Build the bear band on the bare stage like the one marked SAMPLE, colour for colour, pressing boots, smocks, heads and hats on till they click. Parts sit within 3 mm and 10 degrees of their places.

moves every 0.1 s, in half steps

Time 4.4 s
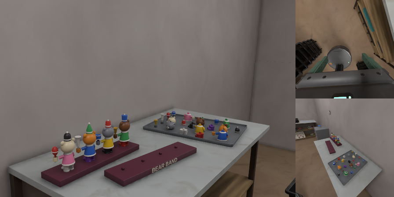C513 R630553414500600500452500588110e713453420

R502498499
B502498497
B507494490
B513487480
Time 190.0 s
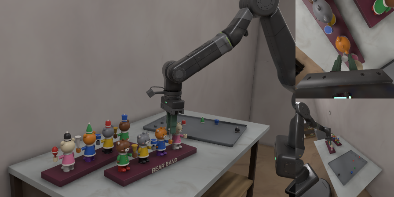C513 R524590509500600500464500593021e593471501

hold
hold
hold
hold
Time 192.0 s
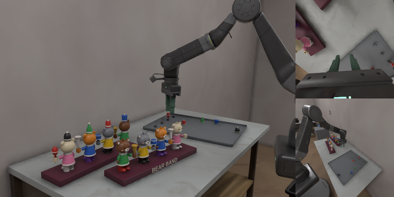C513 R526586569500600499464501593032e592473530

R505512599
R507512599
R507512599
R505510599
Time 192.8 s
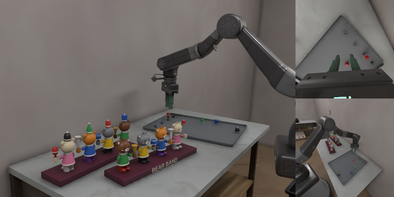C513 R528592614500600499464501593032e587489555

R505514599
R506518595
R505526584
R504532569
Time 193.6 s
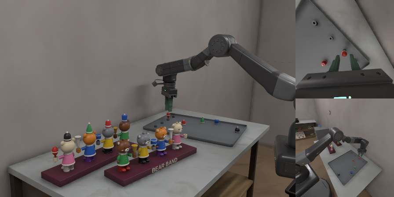C513 R529602639500600500464501593032e583509572

hold
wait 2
R500498496
R501498493
hold
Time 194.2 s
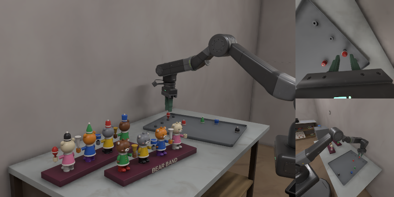C513 R529602638500600500464500593032e583508572

hold
hold
R501506497
R501516497
R499522498
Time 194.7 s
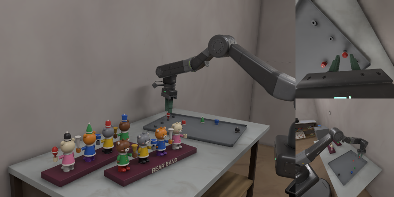C513 R529605638500600500464501593032e583509572

R499522498
R501520497
R501518497
R502514499
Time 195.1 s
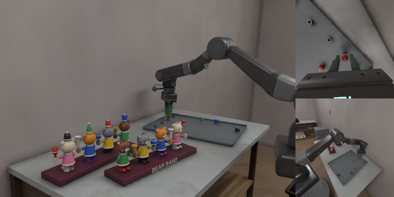C513 R529610638500600500464500593032e582512573

R502508499
R501502497
hold
hold
R502498499500500500485
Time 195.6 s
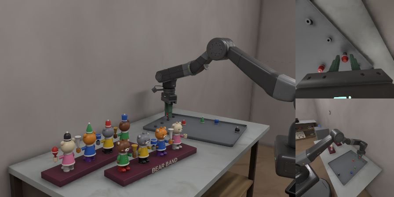C513 R529611638500600500464500593032e582512573

hold
hold
hold
hold
hold
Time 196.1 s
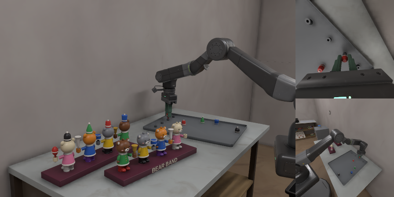C513 R529611638500600500464501593020e582512573

R501476497
R501454493
R503442465
R506446435
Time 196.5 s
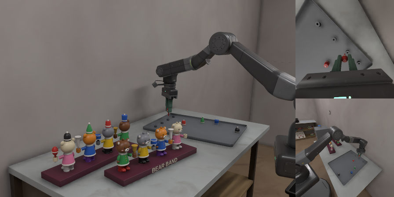C513 R530601634500600500464500593020e584506570

R509458412
R510474400
R510484396
R512486395
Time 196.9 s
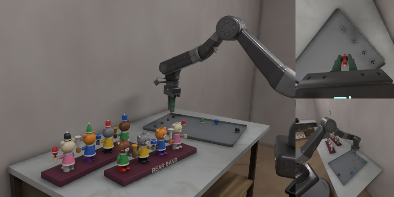C513 R532596612500600500464500593020e587490557

R512488395
R510488396
R511486397500500500500
R511486397
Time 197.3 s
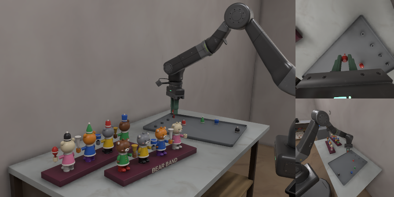C513 R534594589500600500464500593020e590479544

R512488395
R512488395
R511486397
R511486397
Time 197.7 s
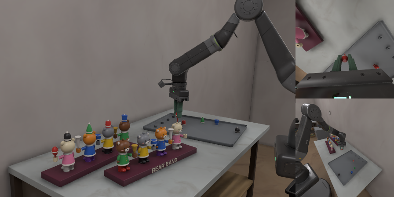C513 R536591566500600500464500593020e595472531

R511488397
R511488397
R511488397
R511488397
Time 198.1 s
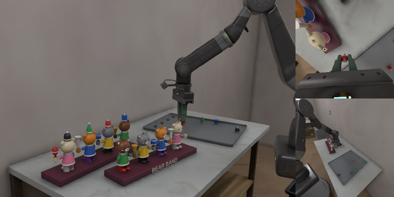C513 R538589543500600501464500593020e599466519

R512492404
R510498415
R505506442
R504512467
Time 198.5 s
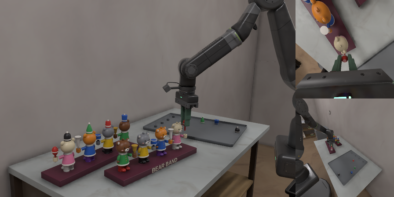C513 R539589527500600500464500593020e602464510

R503510488
R503502496
hold
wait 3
R504500503
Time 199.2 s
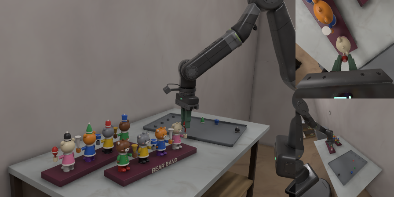C513 R540590525500600500464500593020e602465509

hold
hold
R501498502
hold
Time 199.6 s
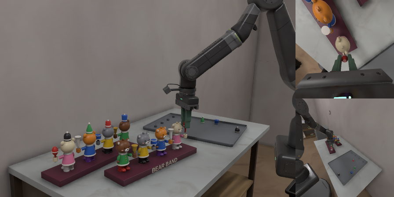C513 R540590526500600500464500593020e602465510

hold
R504504498
R504510498
R502514499
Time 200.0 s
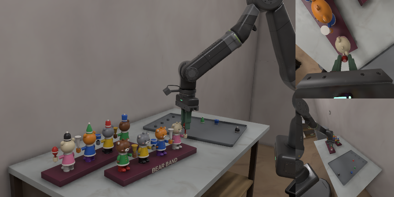C513 R540592526500600500464500593020e601465510

R503516501
R503516501
R502512499
R502506499
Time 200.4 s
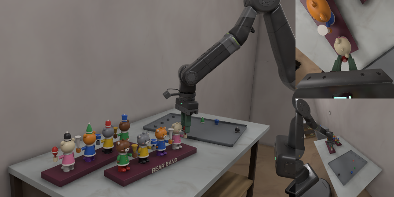C513 R540595526500600500464500593020e598467510

hold
hold
R503500501500500500511
hold
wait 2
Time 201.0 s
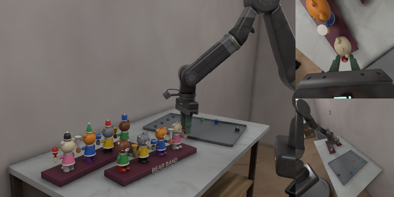C513 R540595526500600500464500593031e598467510

hold
hold
hold
hold
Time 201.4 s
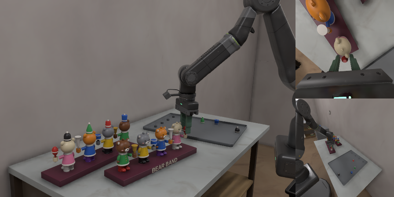C513 R540595526500600500464500593031e598467510

hold
hold
hold
R503476501
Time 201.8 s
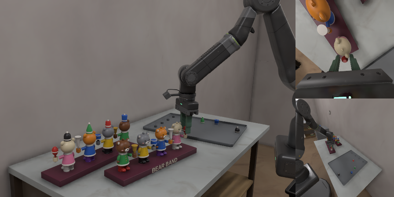C513 R540595526500600500464500593031e598467510

R504452505
R517442527500506500500
R532446553500514500503
R545470576500518500500
